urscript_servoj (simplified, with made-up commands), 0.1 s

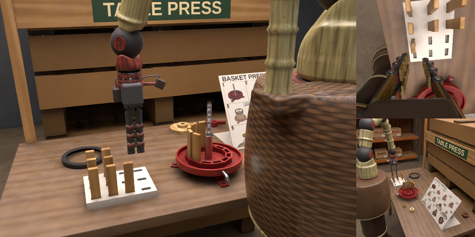R joints -49 22 45 93 -1 19 -34, 352 369 169, 0 -1 -100, 100 -9 1, 30. Torso joints 420. Base. Camera -479 544 526, 89 -33 -32, -35 -94 -2
servoj([-0.8579, 0.3915, 0.7883, 1.6221, -0.0242, 0.3378, -0.5992])
rq_move(197)
set_torso([0.420])
set_base([0.000, 0.000, 0.0000])

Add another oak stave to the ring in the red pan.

servoj([-0.8879, 0.4329, 0.7865, 1.5818, -0.0023, 0.3290, -0.6509])
set_base([0.000, 0.000, 0.0001])
